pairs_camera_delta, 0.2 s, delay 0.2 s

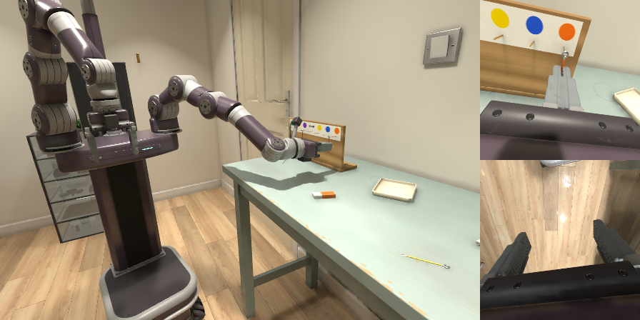R -358 -18 706, 6 95 29, 80 -22 56, 94. L 308 -48 861, 91 -6 41, 42 24 -88, 1. Base. Camera 322, -6 -96 -29

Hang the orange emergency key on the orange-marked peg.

R: position x=+0 y=+0 z=+0 rotation rx=+0.0 ry=+0.0 rz=-0.1 | L: position x=+4 y=-1 z=+1 rotation rx=-0.1 ry=+0.3 rz=-0.1 grip=+2 | base forward=+0 left=+0 turn_left=+0.0
